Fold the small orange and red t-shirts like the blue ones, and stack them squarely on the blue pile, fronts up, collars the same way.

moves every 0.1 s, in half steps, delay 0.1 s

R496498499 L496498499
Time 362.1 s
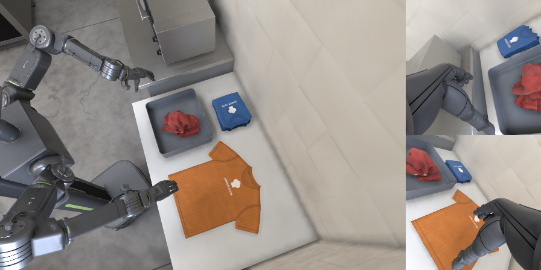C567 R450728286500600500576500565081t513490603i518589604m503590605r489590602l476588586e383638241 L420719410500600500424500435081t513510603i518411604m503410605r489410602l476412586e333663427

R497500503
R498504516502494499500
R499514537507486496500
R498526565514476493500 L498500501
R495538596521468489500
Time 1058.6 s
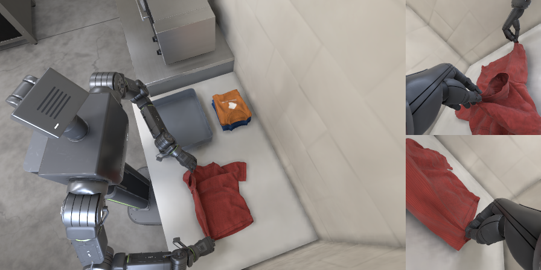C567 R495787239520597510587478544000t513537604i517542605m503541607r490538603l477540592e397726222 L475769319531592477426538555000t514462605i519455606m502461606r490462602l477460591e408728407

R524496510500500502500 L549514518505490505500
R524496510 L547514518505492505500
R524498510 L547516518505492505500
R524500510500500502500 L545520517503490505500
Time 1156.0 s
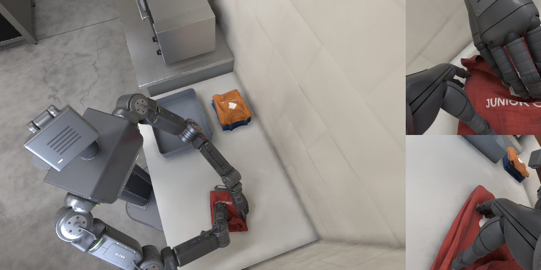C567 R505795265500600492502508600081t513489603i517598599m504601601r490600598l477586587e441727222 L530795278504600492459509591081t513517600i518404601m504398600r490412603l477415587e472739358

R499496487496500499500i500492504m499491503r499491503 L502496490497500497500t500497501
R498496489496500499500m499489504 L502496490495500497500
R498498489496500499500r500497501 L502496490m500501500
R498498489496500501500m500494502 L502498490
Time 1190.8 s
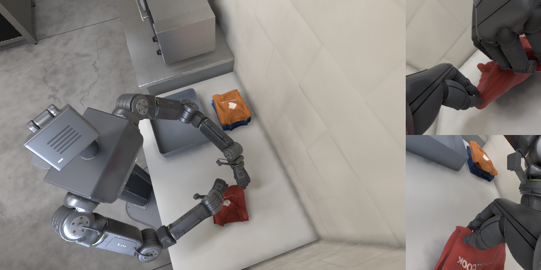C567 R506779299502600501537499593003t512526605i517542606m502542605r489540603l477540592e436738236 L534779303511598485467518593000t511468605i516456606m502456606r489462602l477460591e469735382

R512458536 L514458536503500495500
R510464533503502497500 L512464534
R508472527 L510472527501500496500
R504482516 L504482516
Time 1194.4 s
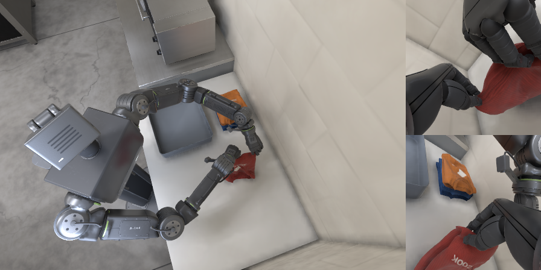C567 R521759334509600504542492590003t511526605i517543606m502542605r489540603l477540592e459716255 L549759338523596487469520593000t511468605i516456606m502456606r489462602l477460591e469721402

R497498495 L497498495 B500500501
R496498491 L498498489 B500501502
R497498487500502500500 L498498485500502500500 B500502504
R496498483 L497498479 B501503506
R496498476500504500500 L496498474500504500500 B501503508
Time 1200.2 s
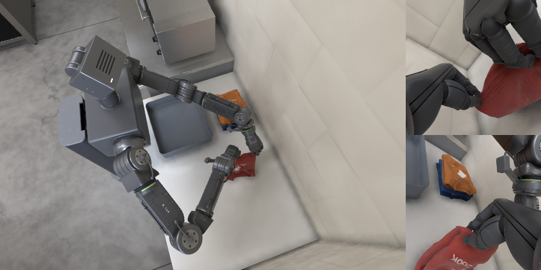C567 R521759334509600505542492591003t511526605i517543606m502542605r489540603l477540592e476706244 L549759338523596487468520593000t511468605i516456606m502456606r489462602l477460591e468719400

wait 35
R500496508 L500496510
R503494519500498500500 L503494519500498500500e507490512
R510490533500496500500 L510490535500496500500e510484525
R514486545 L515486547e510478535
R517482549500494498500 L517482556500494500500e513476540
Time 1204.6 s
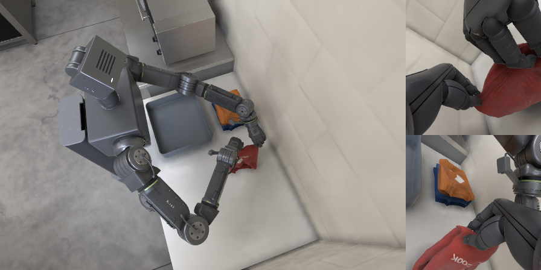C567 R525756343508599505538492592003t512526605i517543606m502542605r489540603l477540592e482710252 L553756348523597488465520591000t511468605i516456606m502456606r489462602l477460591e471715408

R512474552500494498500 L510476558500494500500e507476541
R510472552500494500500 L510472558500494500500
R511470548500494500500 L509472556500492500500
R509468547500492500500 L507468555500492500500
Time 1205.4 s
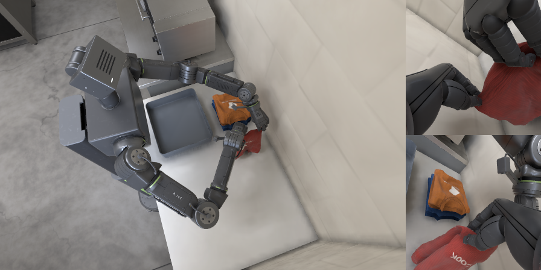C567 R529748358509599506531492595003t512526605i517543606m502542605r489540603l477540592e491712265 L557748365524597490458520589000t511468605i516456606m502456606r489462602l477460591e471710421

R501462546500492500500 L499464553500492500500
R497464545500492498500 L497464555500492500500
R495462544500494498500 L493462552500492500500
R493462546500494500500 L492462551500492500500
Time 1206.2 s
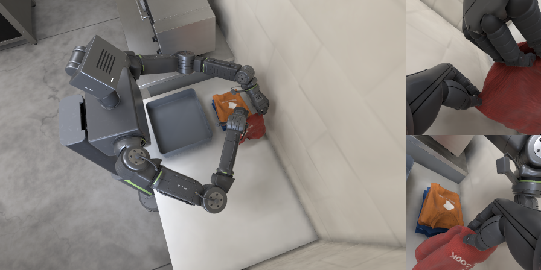C567 R530737372508599507523492597003t512527605i517543606m502542606r489540603l477540592e499710278 L557737381525596492451520585000t511468605i516456606m502456606r489462602l477460591e468707433

hold
hold
hold
hold
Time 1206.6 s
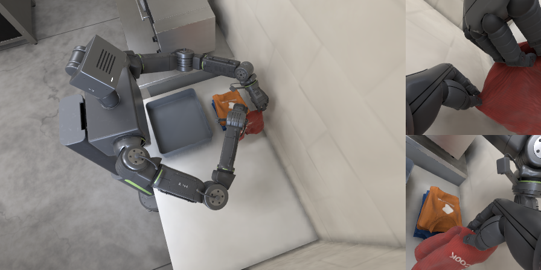C567 R529735374508599507522491597003t512527605i517543606m502542606r489541603l477540592e500710280 L556735384525597492450520584000t511468605i516456606m502456606r489462602l477460591e467706435

hold
L496498501
hold
hold
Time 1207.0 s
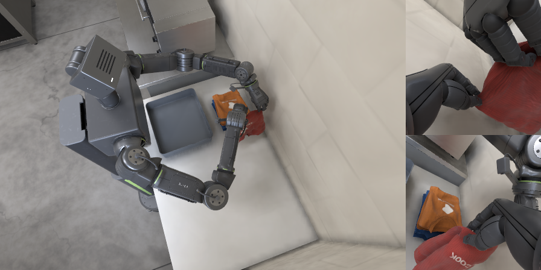C567 R529735374508599507522491597003t512527605i517543606m502542606r489541603l477540592e500710280 L556735384525597492450520584000t511468605i516456606m502456606r489462602l477460591e467706435

hold
hold
hold
hold
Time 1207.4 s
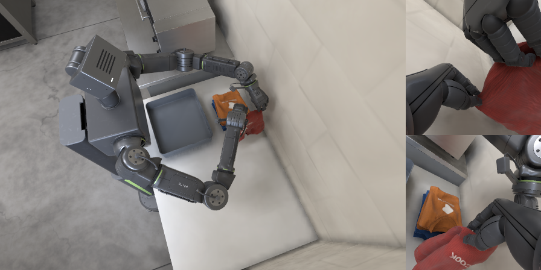C567 R529735374508599507522491597003t512527605i517543606m502542606r489540603l477540592e499710279 L556735384525597492450520584000t511468605i516456606m502456606r489462602l477460591e467706435

hold
hold
hold
hold
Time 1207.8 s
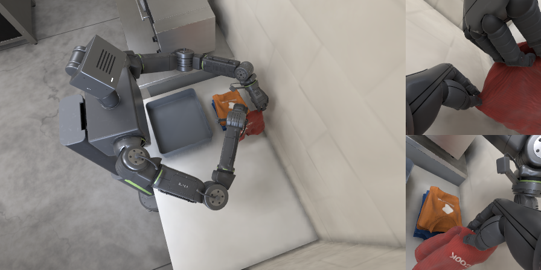C567 R529735374508599507522491597003t512527605i517543606m502542606r489540603l477540592e499710279 L556735384525597492450520584000t511468605i516456606m502456606r489462602l477460591e467706435

hold
hold
hold
hold
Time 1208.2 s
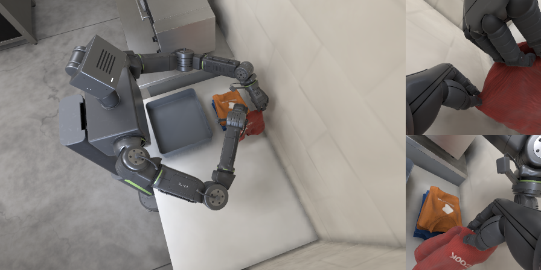C567 R529735374508599507522491597003t512527605i517543606m502542606r489540603l477540592e499710279 L556735384525597492450520584000t511468605i516456606m502456606r489462602l477460591e467706435

hold
hold
hold
hold
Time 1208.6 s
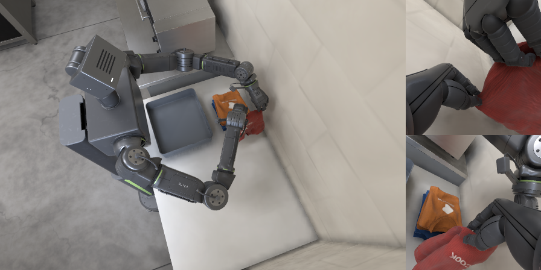C567 R529735374508599507522491597003t512527605i517543606m502542606r489540603l477540592e499710279 L556735384525597492450520584000t511468605i516456606m502456606r489462602l477460591e467706435

R494494507 L495494505
R491490512 L493490513
R487484521 L488484522
R485482529 L484480531
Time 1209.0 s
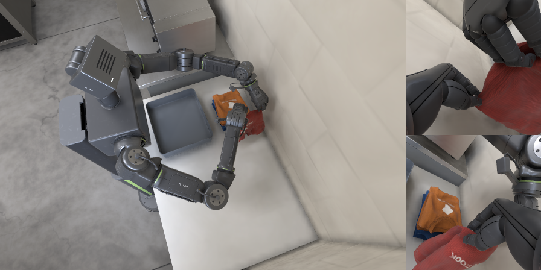C567 R529735375508599507522491597003t512527605i517543606m502542606r489540603l477540592e500710280 L556735384525597492450520584000t511468605i516456606m502456606r489462602l477460591e467706436

R481482536 L481482535
R480486540 L480486540
R481490543 L482492541
R481492543 L481494543
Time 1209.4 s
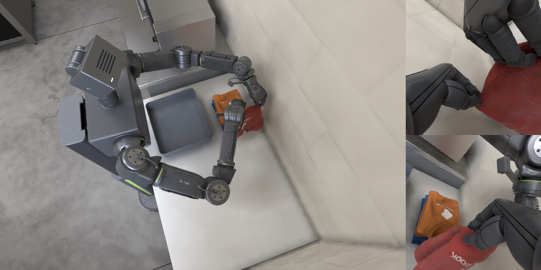C567 R527733380508599507522492597003t512527605i517543606m502542606r489541603l477540592e501709284 L554732389525596492450520584000t511468605i516456606m502456606r489462602l477460591e465706440

R481494543 L483496543
R482496541 L483496543
R481500543 L483500543
R483504543 L481504543
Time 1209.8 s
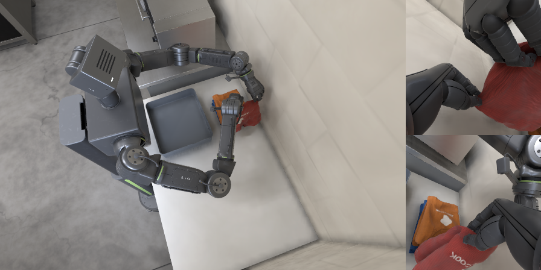C567 R524732387508599507522492597003t512527605i517543606m502542606r489541603l477540592e502709291 L551732396525596492450520584000t511468605i516456606m502456606r489462602l477460591e462706444

R484508541 L482508541
R484510539 L484512541
R482514539 L484514539
R483516537 L485516537
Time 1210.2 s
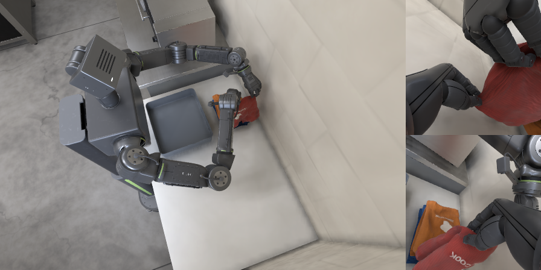C567 R522733393508599507522492597003t512527605i517543606m502542606r489541603l477540592e502710297 L549733403525596492450520584000t511468605i516456606m502456606r489462602l477460591e458707448

R483518537 L485518537
R485518537 L485518537
R485520537 L485520537
R485522535 L485522535
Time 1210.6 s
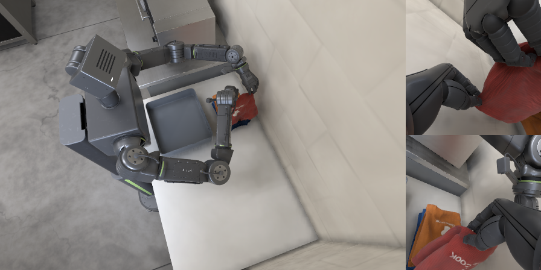C567 R520736399508599507522492597003t512527605i517543606m502542606r489541603l477540592e502712302 L547736409525596492450520584000t511468605i516456606m502456606r489462602l477460591e455708450

R483524535 L485524535
R484524531 L486524534
R487520528 L487522528
R489516520 L489518520
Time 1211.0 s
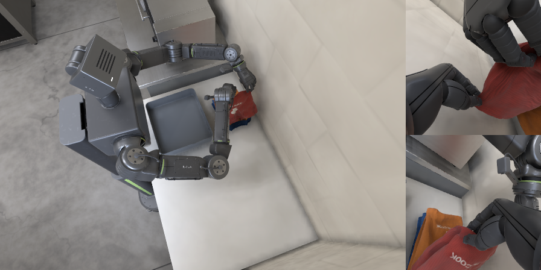C567 R518740405508599507522492597003t512527605i517543606m502542606r489541603l477540592e501713307 L545740415525596492450520584000t511468605i516456606m502456606r489462602l477460591e452710452

R493510513 L493510513
hold
hold
hold
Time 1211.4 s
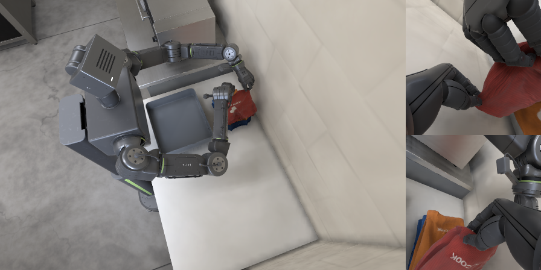C567 R517742408508599507522492597003t512527605i517543606m502542606r489541603l477540592e500714310 L544742418525596492450520584000t511468605i516456606m502456606r489462602l477460591e450711453

hold
hold
hold
L499498496
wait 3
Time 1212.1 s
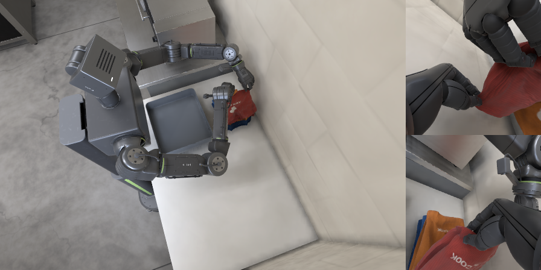C567 R517742408508599507522492597003t512527605i517543606m502542606r489541603l477540592e500714310 L544742418525597492450520584000t511468605i516456606m502456606r489462602l477460591e451711453

hold
R496502501 L495502503
R494508509 L494508509
R490516516 L489516518
R488522524 L488522524
R487526528 L485526527
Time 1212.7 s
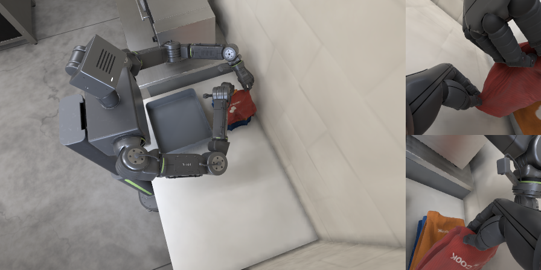C567 R516743410508599507522492597003t512527605i517543606m502542606r489541603l477540592e499715311 L543743419525596493450520584000t511468605i516456606m502456606r489462602l477460591e450711453

R485528529 L485528529
R485528529 L485528529
R485528527 L487528530
R485530527e491502529 L487528528
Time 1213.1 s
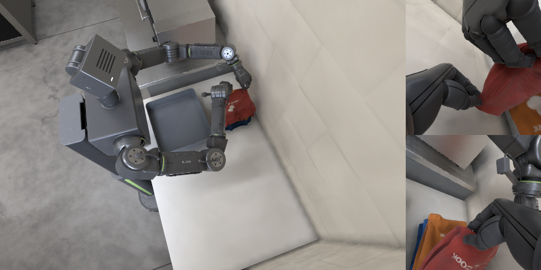C567 R514748415508599507522492597003t512527605i517543606m502542606r489541603l477540592e497717316 L541748424525596492450520584000t511468605i516456606m502456606r489462602l477460591e447713455

R486530525e491504527 L488532526
R488532526 L488532526
R488532526 L488532526
R488532526 L486532525
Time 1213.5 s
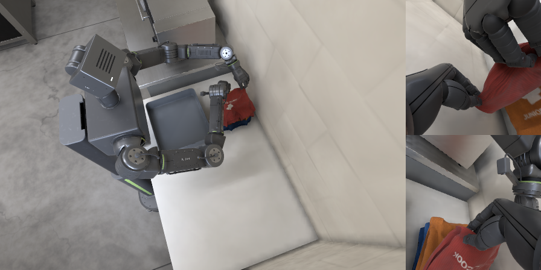C567 R513753419508599507522492597003t512527605i517543606m502542606r489541603l477540592e496717319 L540753428525596492450520584000t511468605i516456606m502456606r489462602l477460591e445714455

R486534523 L486534523
R487534521 L486534523
R487534521 L488534522
R488534522 L488536522
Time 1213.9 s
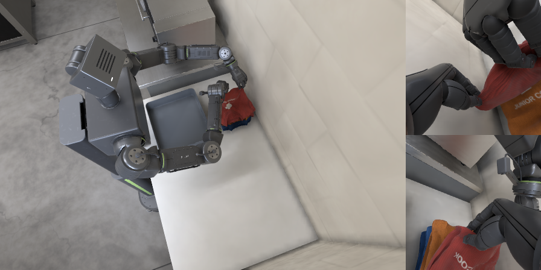C567 R511758423508599507522492597003t512527605i517543606m502542606r489541603l477540592e494719323 L538758432525596492450520584000t511468605i516456606m502456606r489462602l477460591e444716455

R488536522e489498526 L488536522
R488536522e496488526 L488536522
R489536520e500482527 L488536522
R489534520e502480527 L489536520
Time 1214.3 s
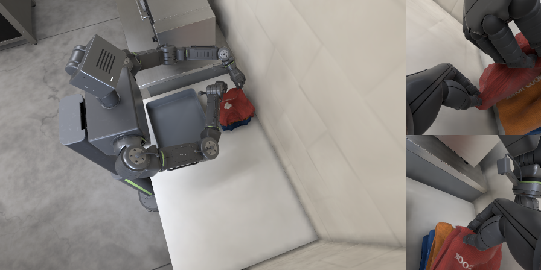C567 R509764427508599507522492597003t512527605i517543606m502542606r489541603l477540592e492720327 L536764436525597492450520584000t511468605i516456606m502456606r489462602l477460591e443718455

R489534518e499480529 L489534518
R490530514500498500500e500482527 L490530514
R493524511e499486522 L493524513
hold
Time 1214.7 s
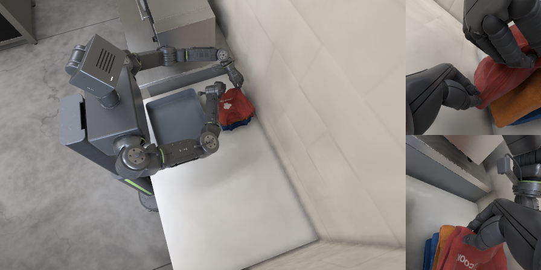C567 R508770430508599507522492597003t512527605i517543606m502542606r489541603l477540592e492717331 L535769440525596492450520584000t511468605i516456606m502456606r489462602l477460591e442719454

hold
hold
hold
hold
hold
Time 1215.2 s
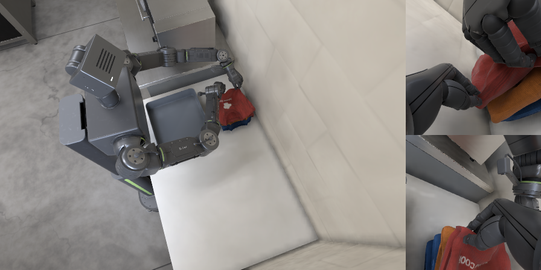C567 R507772431508599507521492597003t512527605i517543606m502542606r489541603l477540592e492716332 L535772441525597493450519584000t511468605i516456606m502456606r489462602l477460591e443720453

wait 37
R496502499 L496502499
R495506503 L496504501
R495510505 L497510505
R496514507 L496514507
R496518509 L496518509
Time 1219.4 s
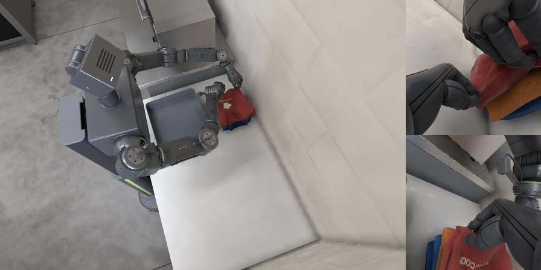C567 R507773432508599507521492597003t512527605i517543606m502542606r489541603l477540592e491716333 L534773441525597493450519584000t511468605i516456606m502456606r489462602l477460591e442720453

R496520509 L496518509
R496520507 L496520507
R496518507 L496520507
R497516505 L497516505
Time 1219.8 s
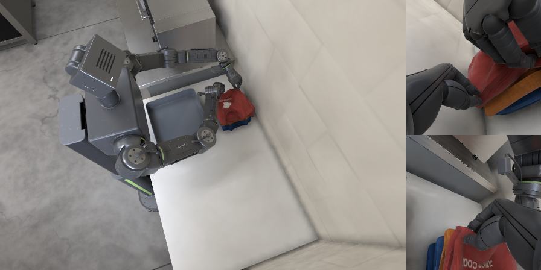C567 R507776434508599507521492597003t512527605i517543606m502542606r489541603l477540592e489717336 L534776443525597492450520584000t511468605i516456606m502456606r489462602l477460591e443720452

R497514503 L497512503
L498506501
hold
hold
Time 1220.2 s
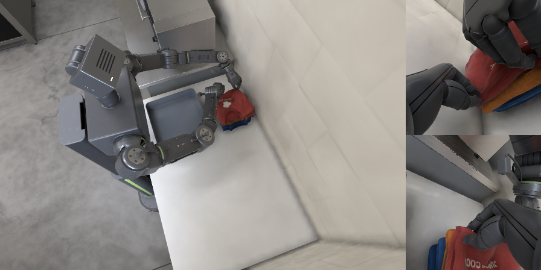C567 R507778435508599507521492597003t512527605i517543606m502542606r489541603l477540592e487718338 L534778444525597493450520584000t511468605i516456606m502456606r489462602l477460591e444721451

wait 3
Rt503527490m502493497r501498499l499500500 L499498498t504474488
Rt502518494i500494497m501500498r500504500l498505501 Lt503484493i501507497m502501498r499494501l498494501
Rt501502498i501510501m501510500r500515501l498515501 Lt502502498i501491500m501491499r499487501l498485502
Rt501492500i500516500m501516500r500515499l500520500 Lt501513499i501487499m501486500r499482501l500480500
Rt500489500i500516499m501515500r501514498l501515499 Lt500516500i500484499m500486500r500483500
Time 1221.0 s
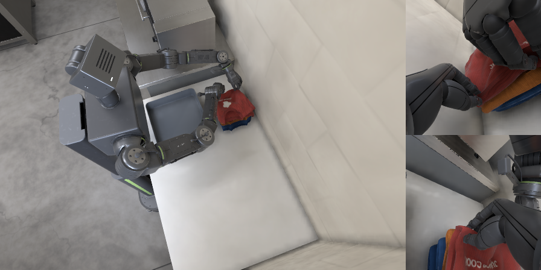C567 R507778435508599507521492597006t512528605i518546606m503547606r489546604l476546593e487718338 L534778444525597493450519584001t512467605i518454606m503453605r489456603l475454592e444721451

Rt500490500m501510499l501507499 Li500489499r501490499
Rt500496499i500504499m500503499l501504499 Lt500505500i500495500m500497500l501496500
Rt500499500r500502500
Ri500499500 Li500501500
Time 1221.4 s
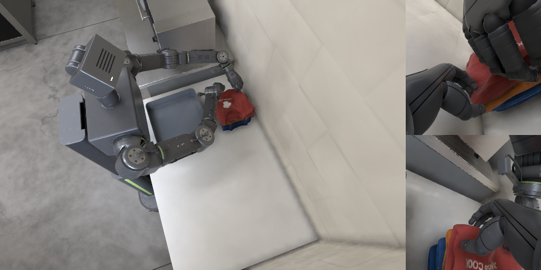C567 R507778435508599507521492597031t513518604i518561605m504561605r489560602l477561592e487718338 L534778444525597493450519584030t513482604i518439605m503439605r489440602l477438592e444721451

R499498498 Li500501500
R498498500t500501500 L496498499
R498496501 L496498501
R496496501 L495496503
R495494503 L495494505
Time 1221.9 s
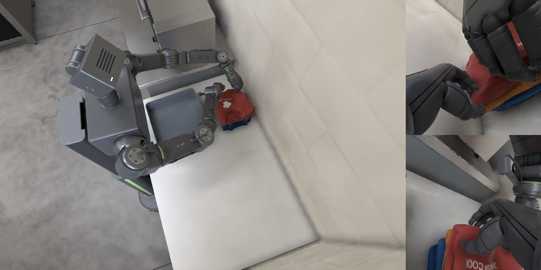C567 R507778435508599507521492597030t513518604i518560605m503561605r489561602l477562591e487718338 L534778444525597493450519584029t513482604i518440605m503440605r489440602l477437592e444721451

R495492505 L495492505
R495490505 L495488505
R495486505 L497486505
R495482503 L497482503
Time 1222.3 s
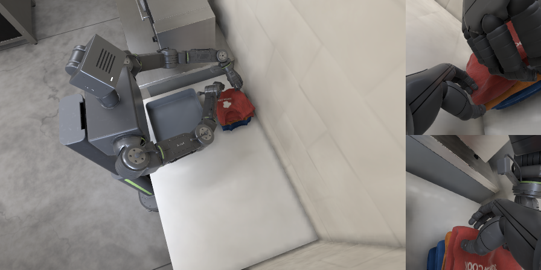C567 R506778436508599507522492597029t513518604i518560605m503561605r489561602l477562591e487717339 L533778446525597493450519584029t513482604i518440605m503440605r489440602l477437592e444721451

R497478503 L497478503
R498472501 L496472501
R498466500 L496464499
R497458495 L497456495
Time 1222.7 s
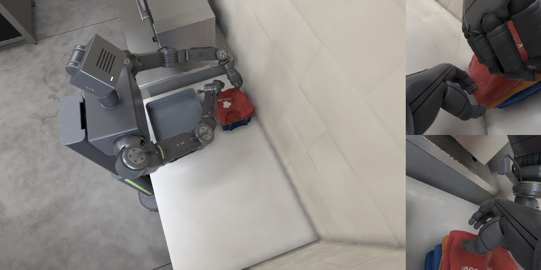C567 R506774437508599507522492597029t513518604i518560605m503561605r489561602l477562591e488716339 L533774447525597493450519584029t513482604i518440605m503440605r489440602l477437592e443719453

R498456493 L498454493e494482517
R498464493 L499466494
R499478494 L499480496
L499490496498500500500
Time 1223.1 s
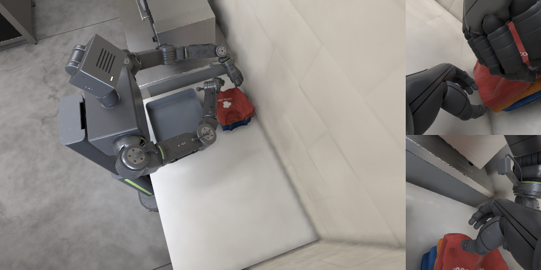C567 R506769437508599507521492597029t513518604i518560605m503561605r489561602l477562591e489714338 L533769446525597493450519584029t513482604i518440605m503440605r489440602l477437592e441718455

hold
hold
hold
hold
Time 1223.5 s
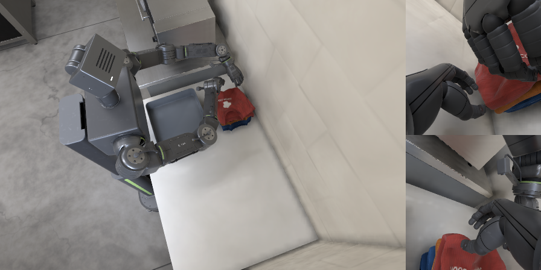C567 R506768437508599507521492597029t513518604i518560605m503561605r489561602l477562591e490714338 L533768446525596492450520584029t513482604i518440605m503440605r489440602l477437592e441717456

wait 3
R498486489502504500500t500496500i500504500m500504500r500504500l500504500 L493484496499496504500t500504500i500496500m500496500r500496500l500497500
R499472479501506502500t500490500i500509500m500509500r500510500l500509500e519492480 L487466495498492510500t500509500i500491500m500491500r500490500l500493500
R500454465503510505500t500489500i500511500m500511500r500511500l500511500e536478462 L478444490496486517500t500511500i500489500m500489500r500489500l500490500
R502442451504512507500e546470447 L470428489494480523500
R503440439506516508500e545476435 L461428484492476525500l500496499
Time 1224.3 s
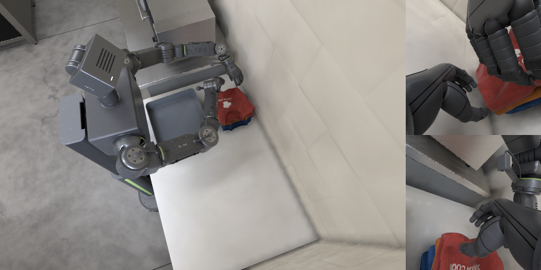C567 R506765435507599507524491597045t512511604i518568605m503569605r489569602l477571592e492713335 L532764446522597492446519582045t513489604i518432605m503432605r489431603l477430592e440716458

R505446429506518508500e538486427 L455436483491472520500
R509456420505520505500 L448450479493468513500r500499500l500499500
R513464413503520503500 L440460477495464505500
R517470405502520500500 L434468474494462501500
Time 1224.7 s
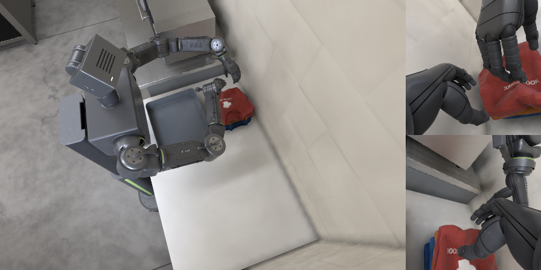C567 R507756424504599510534489593052t512507604i518572605m503572605r489572602l477574591e500710320 L524753443512599490432515571053t513493604i518428605m503428605r489428602l477425592e429712466

R520474402502520499500 L431472471495462497500
R496502509500498500500 L499498498500500500500
Ll500499500
hold
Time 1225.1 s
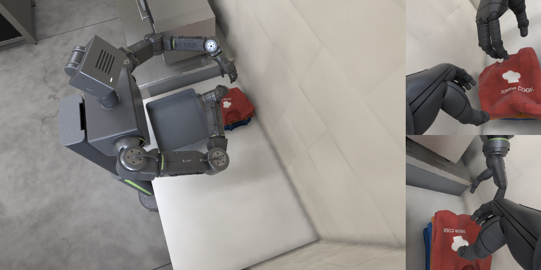C567 R510752413505599511541488590052t512507604i518572605m503572605r489572602l477574591e501711312 L522752442512599491428515567053t513493604i518428605m503428605r489428602l477426592e427711467

hold
hold
R501496488 L499498494
R505494472500504500500 L502498490
